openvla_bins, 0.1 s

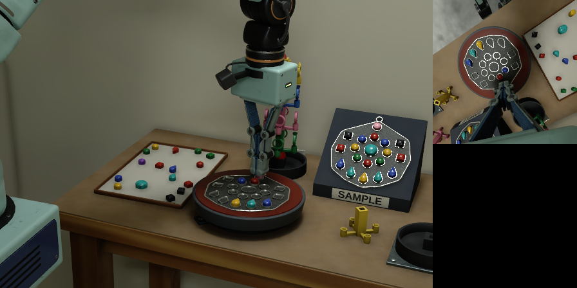R 75 34 1250, -2 93 37, -79 -24 56, 0. Base. Camera 575, 2 -93 -38

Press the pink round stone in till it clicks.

128 129 128 128 128 128 0 128 128 128
